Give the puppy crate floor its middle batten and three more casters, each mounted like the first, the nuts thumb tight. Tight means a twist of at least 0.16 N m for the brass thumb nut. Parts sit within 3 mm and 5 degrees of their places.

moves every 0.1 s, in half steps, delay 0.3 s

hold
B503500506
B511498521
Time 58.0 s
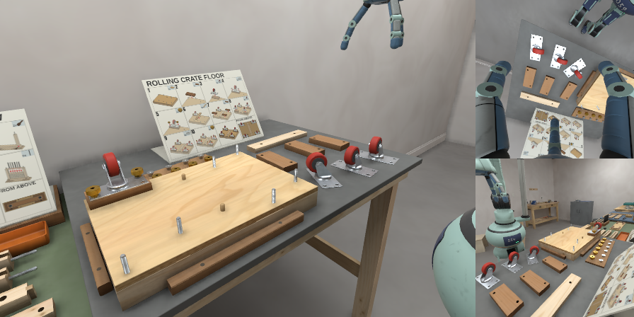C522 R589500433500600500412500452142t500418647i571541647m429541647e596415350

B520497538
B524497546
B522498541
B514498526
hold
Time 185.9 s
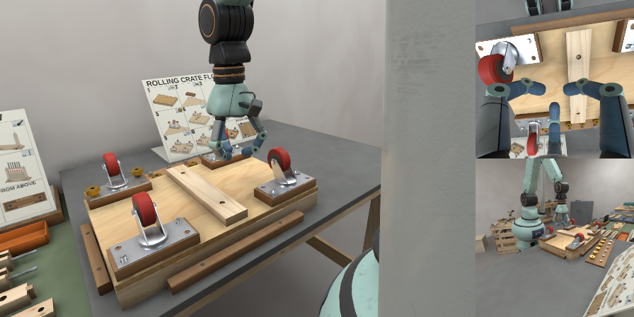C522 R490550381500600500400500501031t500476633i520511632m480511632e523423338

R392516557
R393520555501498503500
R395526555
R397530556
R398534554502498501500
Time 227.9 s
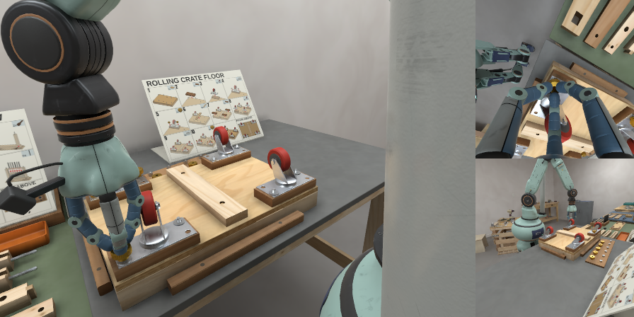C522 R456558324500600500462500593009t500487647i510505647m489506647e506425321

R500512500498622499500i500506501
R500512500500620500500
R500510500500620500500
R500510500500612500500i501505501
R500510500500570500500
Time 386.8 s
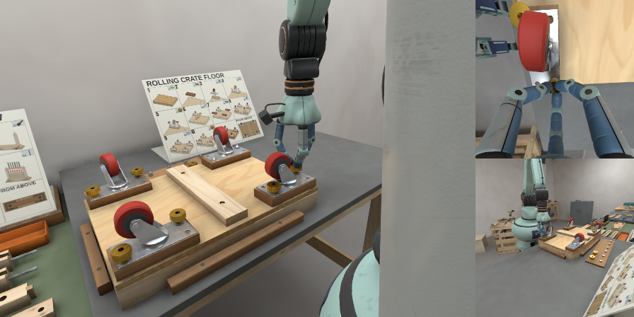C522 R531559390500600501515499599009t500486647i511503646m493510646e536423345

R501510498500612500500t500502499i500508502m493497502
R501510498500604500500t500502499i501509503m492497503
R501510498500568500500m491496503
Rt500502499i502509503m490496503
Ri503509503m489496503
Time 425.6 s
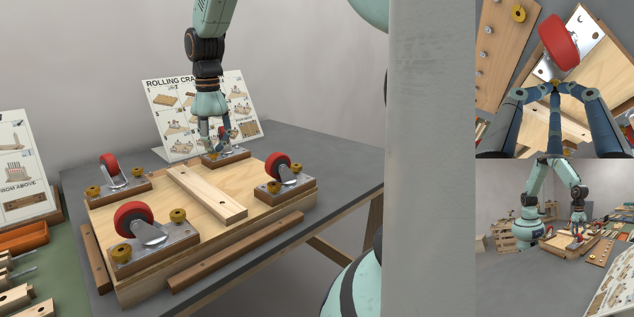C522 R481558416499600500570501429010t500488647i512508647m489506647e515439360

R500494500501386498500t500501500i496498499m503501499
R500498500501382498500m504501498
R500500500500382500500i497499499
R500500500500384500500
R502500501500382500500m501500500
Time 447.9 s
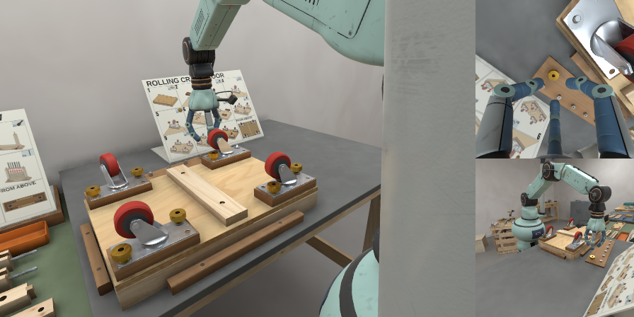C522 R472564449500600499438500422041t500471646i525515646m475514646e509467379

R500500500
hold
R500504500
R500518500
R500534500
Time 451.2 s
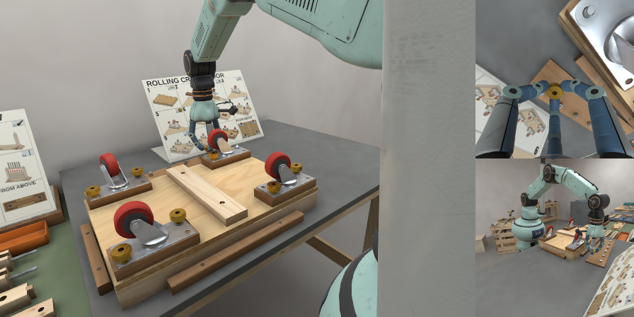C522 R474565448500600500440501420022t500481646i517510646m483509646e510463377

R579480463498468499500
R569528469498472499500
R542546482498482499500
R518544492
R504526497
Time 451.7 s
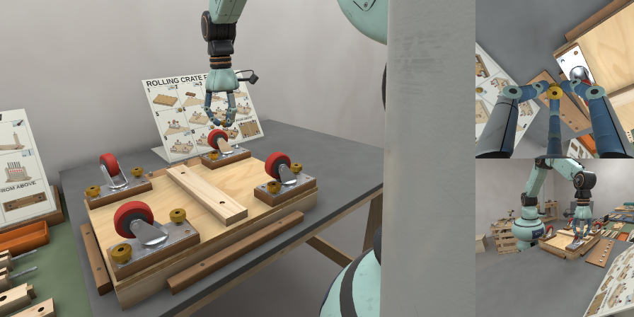C522 R492550440500600501461501408022t500481646i517510646m483509646e521445369

hold
R500500500
hold
hold
R501506498
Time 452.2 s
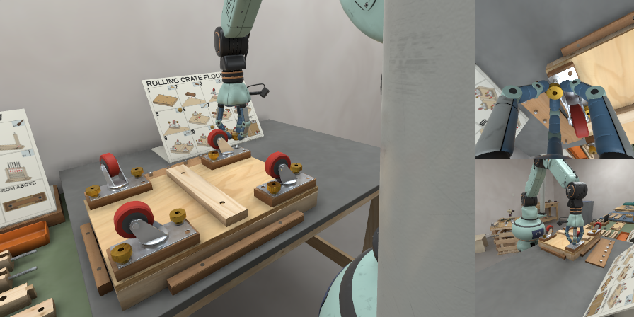C522 R496557438500600500467500406022t500481646i517510646m483509646e521447371

R503514499500498500500
R503516499
R500514500
R500512500i491493495m510494495
R500512500500504500500
R500508500500516500500
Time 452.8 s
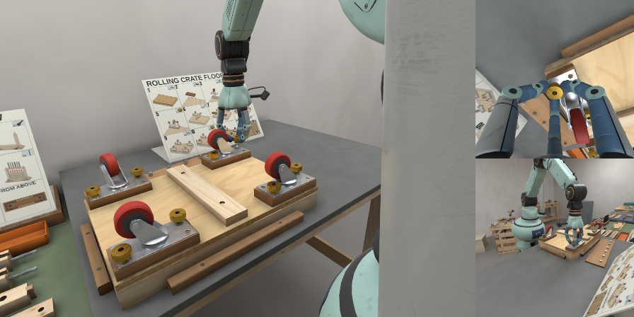C522 R496560438501600500467500405022t500481646i517510646m483509646e521448372

R500504500500532500500
R502504501500550500500
R502504501500562500500
R503504499500558500500
R503502499500546500500
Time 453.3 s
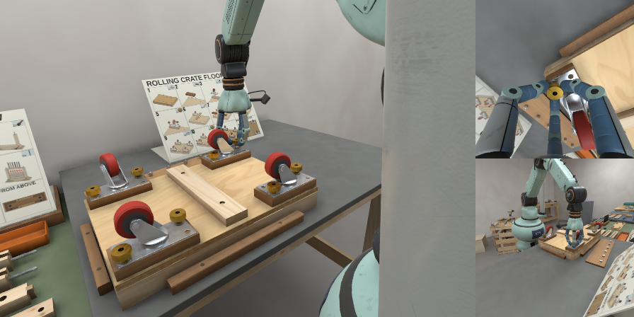C522 R496562438500600500456500410022t500481646i517509646m483510646e520449372

R500498500500526500500
R500494500
R502494501
R502494501500502500500
hold
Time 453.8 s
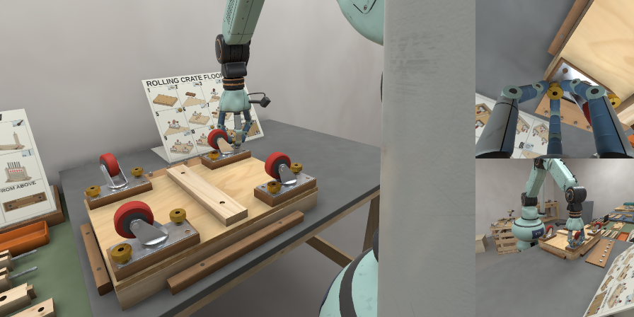C522 R496561438500600500421500438022t500481646i517509646m484510646e520448372

Ri489494495m509492495
R500496500t500506497i492496496m507494496
R500498500t500502499i497498499m502498499
R502500501t500499500i501500500m499501500
Rt500497500i503501500m497502500
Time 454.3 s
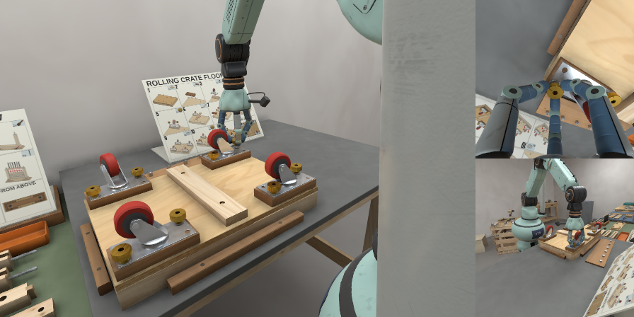C522 R496561438500600500421500439022t500481646i517510646m483510646e521448372

Rt500496500i503501500
R500492500
R500484500
R498478499t500499500i501501500m499500500
R500478500m499500500
R500486500
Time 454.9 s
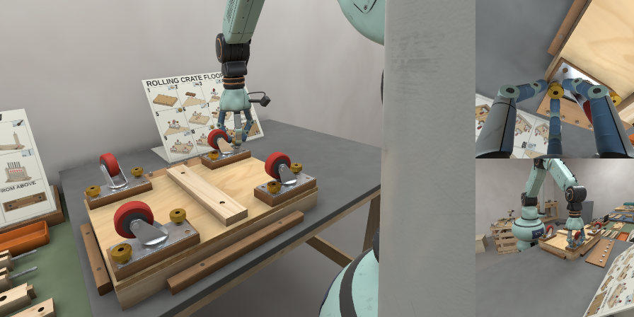C522 R496560438500600500421500439030t500477646i521511647m480512646e521447371

Rt500499500
Rm499500500
hold
Rt500505500i494497500m505497500
R498496499498500499500t500511500i490495500m510494500
R498494499t500511500
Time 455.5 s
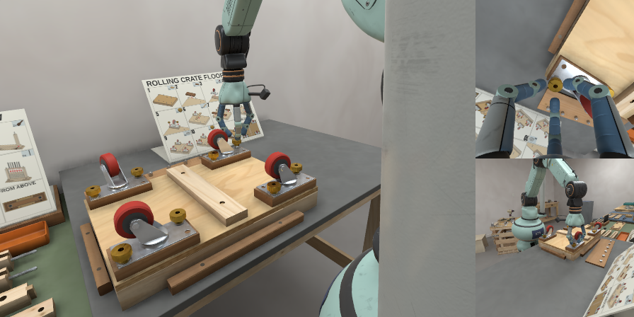C522 R496556438500600500421500439032t500476646i521512647m479512646e521446370

R500496500t500503499i495497498m505498498
R500498500500492500500t500503501i497498500m503499500
R500500500500460500500t500502499i496498498m504498498
R500500500500428500500t500502501i499499501m501499501
R500500500500414500500t500502499i496498499m503498499
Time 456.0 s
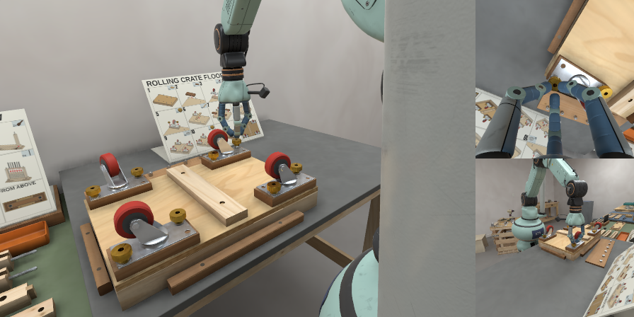C522 R496555438501600499422500437012t500485646i512507646m488507646e521446370

R500500500499410502500t500499501i501501501m498501501
R500506500499410502500t500500501m499501501
R500510500500414500500t500500501
R500516500500448500500
R500518500500490500500t500500499
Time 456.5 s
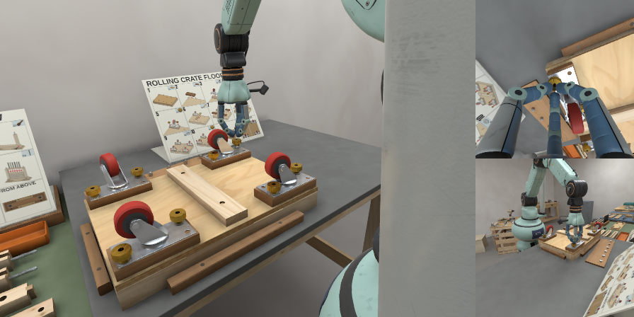C522 R496556438500600499490499401009t500487647i510506646m489506646e521446370

R500512500500546500500
R500510500501594498500
R500510500501616498500
R500510500500620500500
R502510501500618500500m499499501
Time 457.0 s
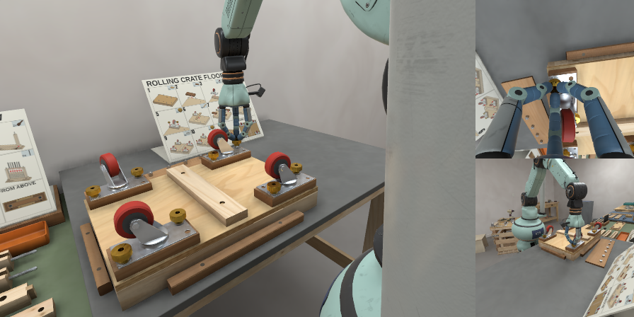C522 R496558438500600499488499401009t500487646i511506646m489507646e521447371

R502510501499620497500
R500510500499620497500
R500510500500618500500
R503510499500618500500
R503510499499622497500t500501500m498500501
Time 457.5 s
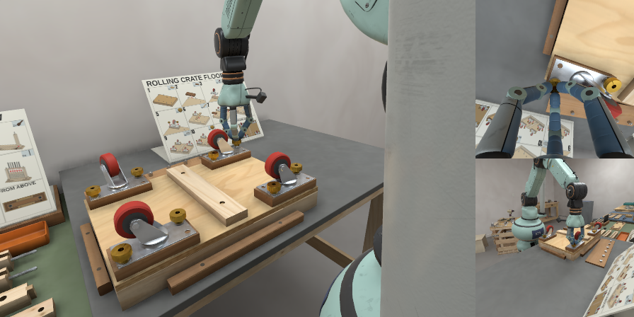C522 R496558438501600499402501478009t500487646i511505646m490506646e521447371

R500510500499622497500i499502501
R500510500500618500500
R501510498500618500500i499503501
R501510498498620499500t500501500
R500510500498620499500i500503501m498500501
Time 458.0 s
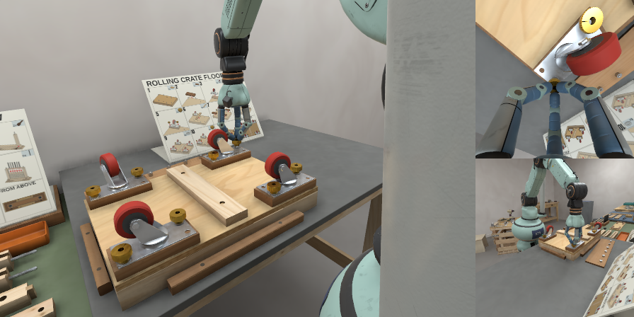C522 R496558438500600500438500578009t500487647i511505646m489506646e521447371

R500510500501620498500
R500510500501620498500
R501510498500622500500
R501510498500622500500t500501500i501504502m499500502
R500510500498618499500
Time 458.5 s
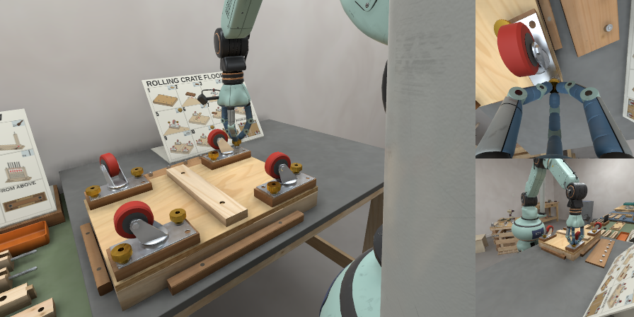C522 R496558438501600500543500590009t500487647i510506646m489506646e521447371

R500510500498618499500
R500512500500620500500
R500512500500622500500
R500512500500620500500i502504501m498500501
R500512500501620498500
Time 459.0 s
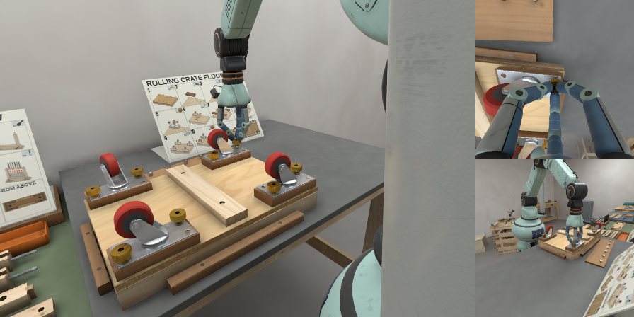C522 R496558438501600499600499500009t500487647i510506647m489507647e521447371

R500512500501610498500
R500512500500572500500
R500510500500526500500
hold
hold
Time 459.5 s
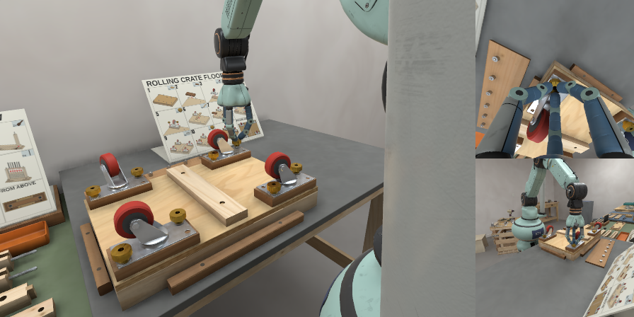C522 R496558438500600499557499418009t500487647i511506646m490507646e521447371

R502502501i501504502
R502494501500494500500
R500490500500452500500m497499501
R500490500500406500500i501499500m500499500
R500494500500386500500i500497499m501500499
R500498500500384500500
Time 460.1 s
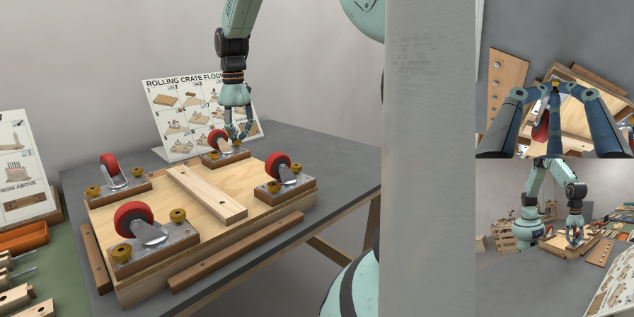C522 R496557438500600499561499421011t500487647i512510648m488506648e521446371

R500500500499382502500i499498499
R500502500499382502500
R500502500500384500500
R500500500500382500500
R500500500500380500500
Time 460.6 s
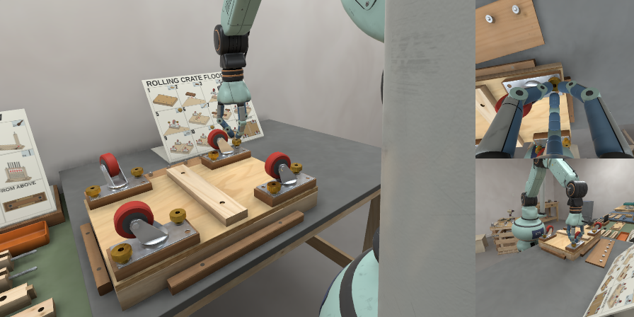C522 R496556438501600500600499506010t500488647i512507647m489506647e521446370

R500500500499382502500
R500500500497382501500
R502500501498384499500
R500502500500384500500
R500500500500382500500
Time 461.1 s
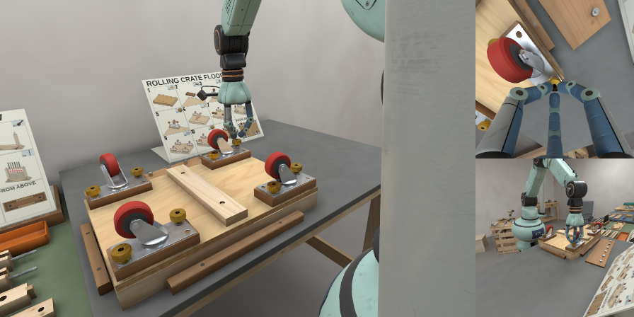C522 R496556438500600500527500596010t500488647i511507647m489506647e521446370

R500500500500382500500
R500500500499382502500
R500500500497382501500
R500500500500382500500
R500500500500384500500
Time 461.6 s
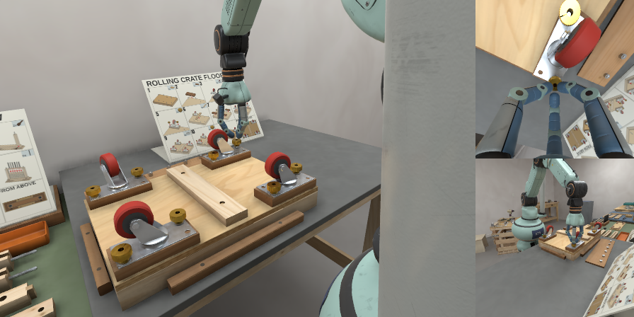C522 R496556438500600500425500567010t500488647i511507647m489506647e521446370

R500500500500384500500
R500502500500382500500
R500500500500384500500
R500500500500384500500
R500500500500382500500
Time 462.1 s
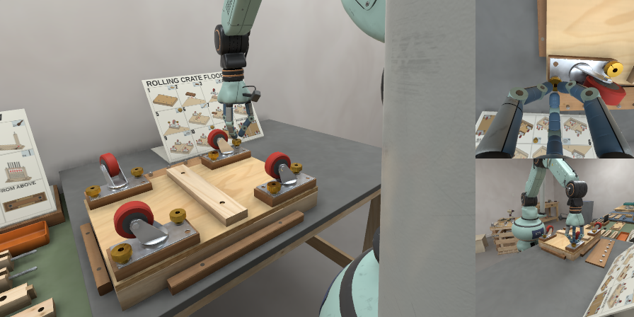C522 R496556438500600500408500462010t500488647i511507647m489506647e521446370

R501504498500382500500
R501508498500392500500
R500514500498434499500
R500516500500484500500
R500510500500546500500
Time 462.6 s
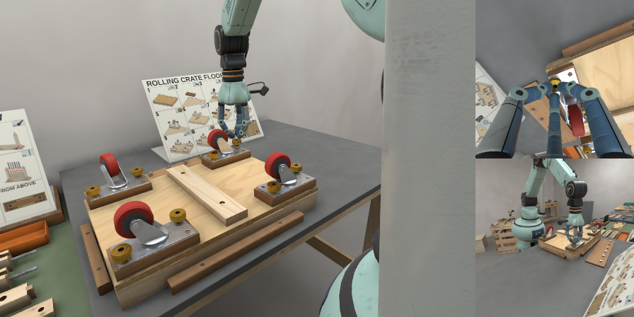C522 R496556438501600500484500401010t500488647i511507647m489506647e521446370

R500510500500596500500
R499510502500616500500
R499510502500618500500
R499510502500620500500
R499510502501620498500
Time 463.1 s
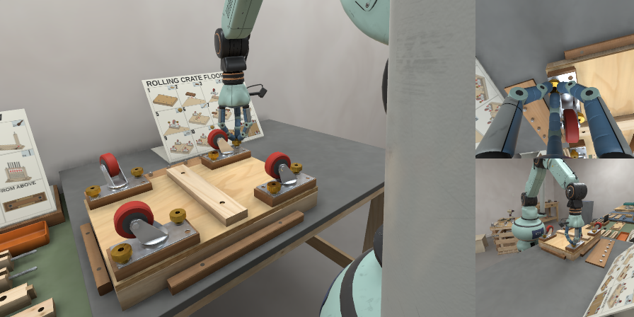C522 R496558438501600500467500406009t500487647i511506646m489507646e521447371

R499510502501620498500
R499510502501622498500
R502510501500620500500t500500499i499501501m499500501
R502510501500620500500
R502510501501620498500
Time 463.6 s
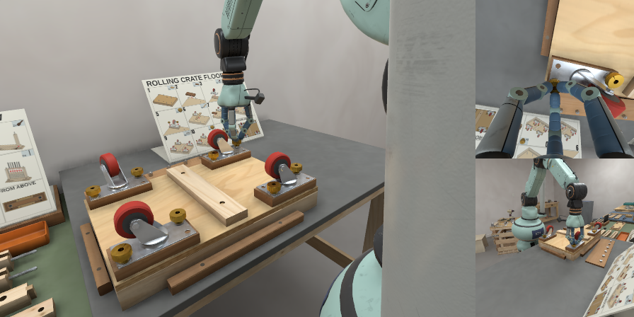C522 R496558438501600500402500478009t500487647i512506646m490506646e521447371

R502510501501620498500i498502501
R502510501500620500500m498500501
R502510501500622500500
R502510501499620497500
R503510499499620497500i499503501
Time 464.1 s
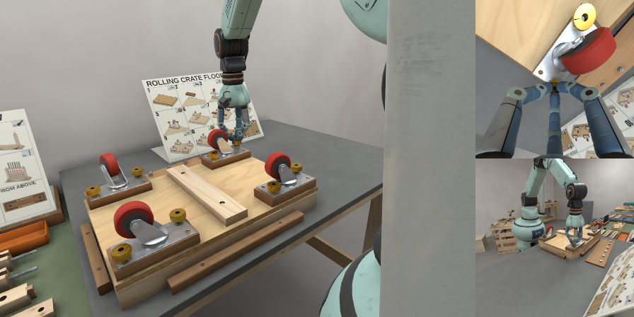C522 R496558438500600500447500585009t500487646i511505646m489506646e521447371

R503510499500620500500
R503510499500618500500m499501501
R503510499498620499500
R503510499498620499500i499504501
R503510499500620500500
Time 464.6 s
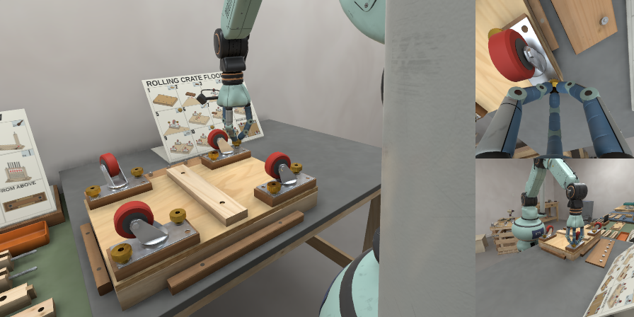C522 R496558438500600500553500585009t500487646i511505646m489506646e521447371

R501510498500620500500
R501510498498620499500i500504501
R501510498498620499500i500504501
R501510498501620498500
R499510497501612498500i500504501
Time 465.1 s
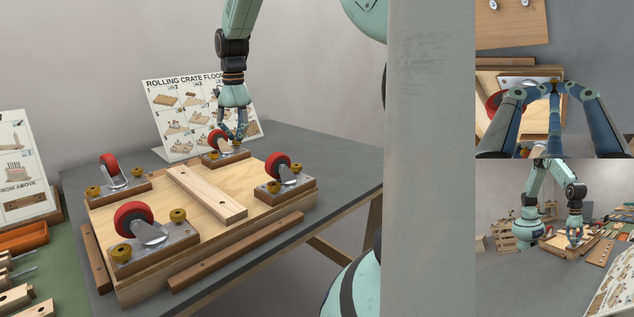C522 R496558438500600500600500501009t500487646i511506647m489506646e521447371

R499510497500570500500
R500510500500526500500i500504501m499500502
hold
Ri500504501
R500510500
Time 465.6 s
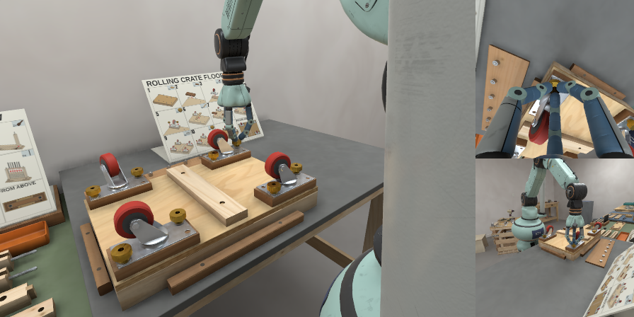C522 R496558438501600500557500418009t500487646i511506646m489507646e521447371

R500504500m497500501
R500496500498494499500
R500492500500452500500
R500490500499408502500i501498500m499500500
R501494498499388502500i501497499m501500499
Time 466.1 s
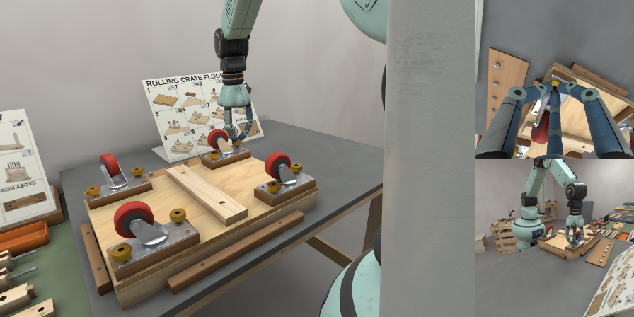C522 R496558438501600499558499418010t500487646i510509647m489506647e521447371

R500498500500382500500
R500500500500382500500
R500500500500382500500i500499500
R500500500499384502500
R500500500497382501500
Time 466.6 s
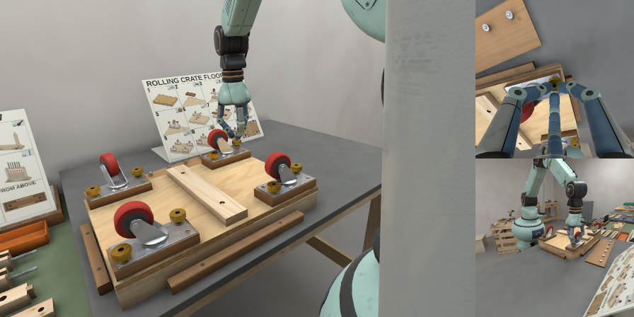C522 R496556438501600500600499506010t500487646i511507646m489506647e521446370

R500502500498384499500
R500502500500384500500
R500500500499384502500
R500500500499380502500
R500500500500382500500
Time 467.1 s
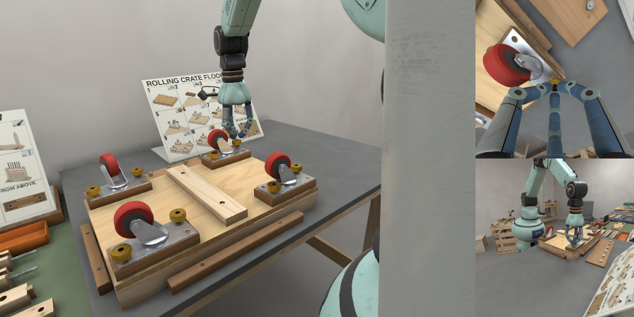C522 R496557438501600500539500592009t500487646i511506647m489506647e521446370

R500500500500382500500
R500500500498382499500
R500500500498384499500
R500500500499382502500
R500500500499384502500
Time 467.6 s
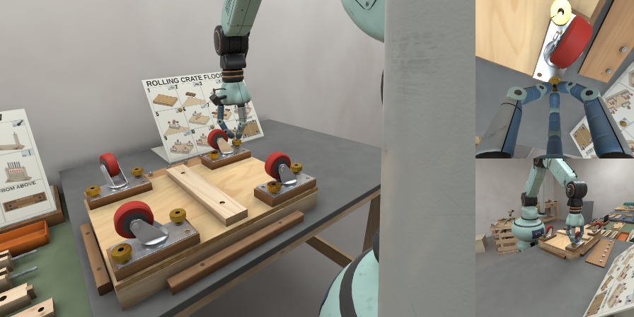C522 R496556438501600500434501575009t500487646i511506647m489506647e521446370

R500500500500382500500
R500502500500382500500
R500502500500382500500
R500500500500384500500
R500500500498382499500
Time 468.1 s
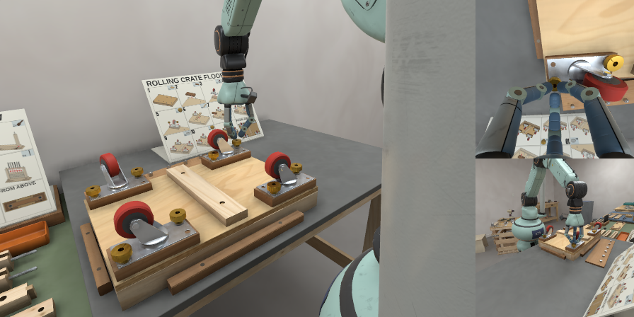C522 R496556438500600500404500472009t500487646i511506647m489506647e521446370

R500500500498382499500
R500504500499380502500
R500508500499390502500
R500512500500434500500
R500514500500486500500
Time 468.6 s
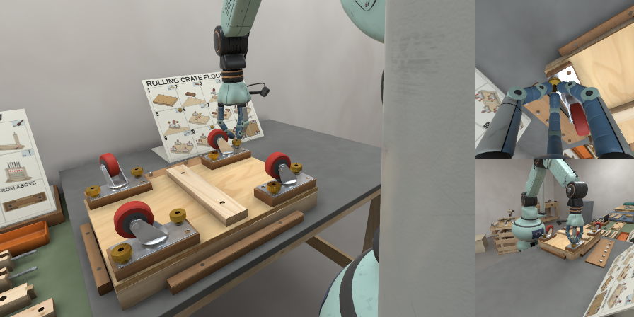C522 R496557438501600499484499401009t500487646i511506647m489506647e521446371

R501510498500546500500
R500510500500596500500
R500510500501616498500i499501500
R500510500501618498500t500503499i495498498m504498498
R500510500500620500500t500505498i493497497m506496497
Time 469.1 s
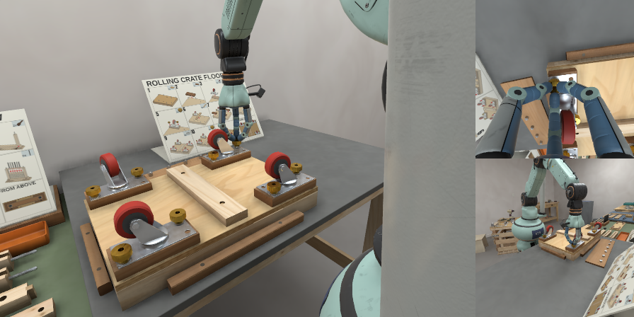C522 R496558438500600499477500403009t500487646i511506646m489506646e521447371

R500510500500620500500
R501508498500620500500i495498498m505497498
R499506497500618500500t500505498i496498498m504498498
R499506497500620500500i496498498m505498498
R496506498500622500500t500504498i497499498m503499498
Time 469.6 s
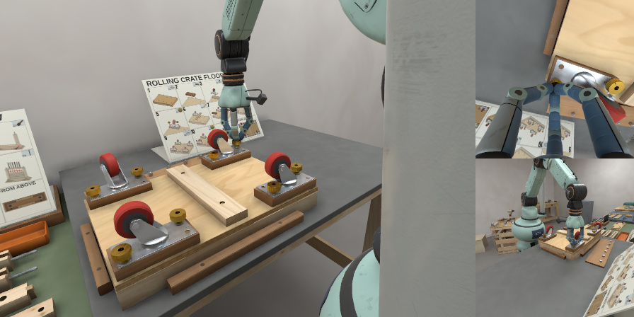C522 R496559438500600500403500478001t500488645i507503644m493503644e521447371

R496506498500620500500t500503499i498500499m502500499
R496506500500620500500t500502499i499501500m501500500
R496506500500618500500
R497506501502620501500
R497506501502622501500
